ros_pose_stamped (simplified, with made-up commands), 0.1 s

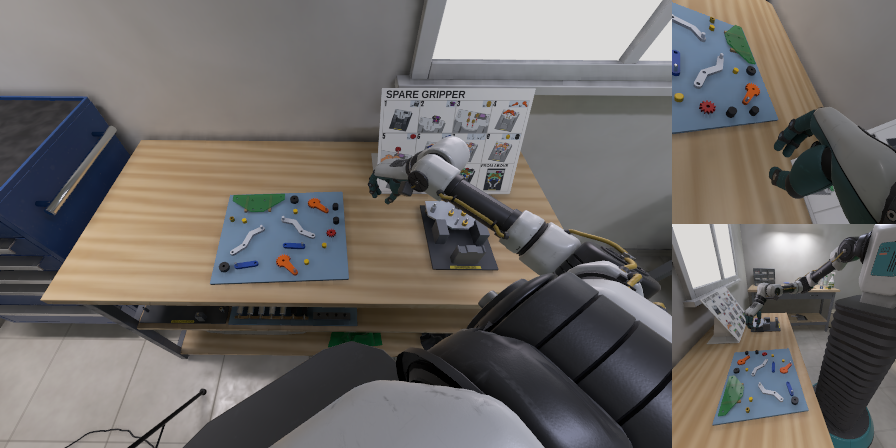R 443 -425 907, 6 2 -100, 96 27 7, 20, tips 15 29 124, 24 64 125, 7 64 125, -10 40 66, -21 39 60. Base. Head -31 53. Camera 59 -45 1494, 51 -31 -80, -52 -85 0
pose: {position: {x: 0.4431, y: -0.4254, z: 0.9071}, orientation: {x: 0.602, y: 0.798, z: 0.027, w: 0.019}}
gripper: {position: 0.0200}
thumb: {thumb_x: 0.0152, thumb_y: 0.0291, thumb_z: 0.1242}
index: {index_x: 0.0237, index_y: 0.0643, index_z: 0.1251}
middle: {middle_x: 0.0067, middle_y: 0.0639, middle_z: 0.1255}
ring: {ring_x: -0.0098, ring_y: 0.0401, ring_z: 0.0659}
little: {little_x: -0.0214, little_y: 0.0394, little_z: 0.0597}
base: {forward: 0.0000, left: 0.0000, turn_left: 0.000}
head: {pan: -0.548, tilt: 0.922}

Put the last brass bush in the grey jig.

pose: {position: {x: 0.4433, y: -0.4253, z: 0.9071}, orientation: {x: 0.602, y: 0.798, z: 0.027, w: 0.019}}
gripper: {position: 0.0202}
thumb: {thumb_x: 0.0153, thumb_y: 0.0293, thumb_z: 0.1250}
index: {index_x: 0.0237, index_y: 0.0637, index_z: 0.1258}
middle: {middle_x: 0.0066, middle_y: 0.0640, middle_z: 0.1255}
ring: {ring_x: -0.0098, ring_y: 0.0400, ring_z: 0.0658}
little: {little_x: -0.0211, little_y: 0.0395, little_z: 0.0594}
base: {forward: 0.0000, left: 0.0000, turn_left: 0.120}
head: {pan: -0.547, tilt: 0.922}
